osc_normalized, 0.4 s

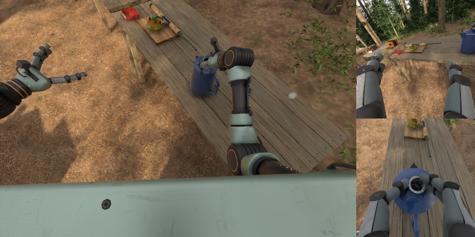R 684 -151 202, 72 26 -65, 47 -86 18, 25, tips 0 -21 145, 12 15 145, -12 27 147. L 576 391 303, 86 -48 -18, -51 -79 -35, 126, tips 0 75 145, 12 -74 147, -12 -74 147. Base. Camera 116 0 714, 47 -2 -88, -4 -100 0

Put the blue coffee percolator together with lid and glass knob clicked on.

[-0.002, -0.001, 0.055, 0.000, 0.000, 0.000, 0.80, 0.000, -0.016, 0.006, 0.000, 0.010, 0.002, 0.000, 0.016, 0.007, 0.006, -0.001, -0.002, 0.000, 0.000, 0.000, -1.00, 0.000, 0.000, 0.000, 0.000, 0.000, 0.000, 0.000, 0.000, 0.000, 0.000, 0.000, 0.000]
